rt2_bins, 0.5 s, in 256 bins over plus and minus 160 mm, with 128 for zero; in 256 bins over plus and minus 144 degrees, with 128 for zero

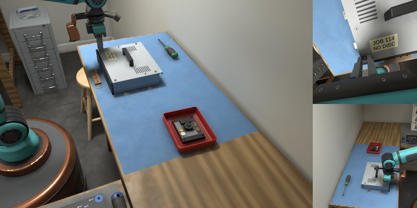R 517 5 70, 0 0 -100, -20 -98 0, 15. Camera 195 -957 633, 40 62 -67, 85 -52 3

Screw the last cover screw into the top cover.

0 128 128 128 128 128 81 255
